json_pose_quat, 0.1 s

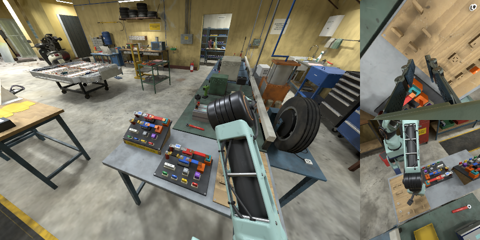R 599 57 120, -1 0 -100, -49 -87 0, 30. Base. Camera 1 168 691, 75 30 -59, 37 -93 0
{"arm": {"position": [0.599, 0.057, 0.120], "rotation": [0.001, 0.967, -0.255, -0.005], "gripper": 0.030}, "base": [0.000, 0.000, 0.000]}

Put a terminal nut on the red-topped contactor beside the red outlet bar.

{"arm": {"position": [0.631, 0.011, 0.120], "rotation": [-0.001, 0.995, -0.101, -0.001]}}
